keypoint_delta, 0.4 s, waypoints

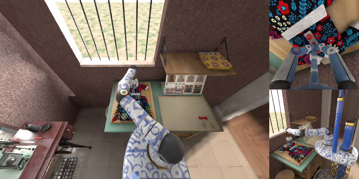R -12 751 623, 0 100 0, -50 0 87, 2, tips 0 -9 147, 8 5 147, -7 4 147. Base. Head 0 52. Camera 831, 0 78 62, 100 0 0

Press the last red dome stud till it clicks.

R500507500497501504502501496t500508497i492496497m508495497 B500500500 E501500
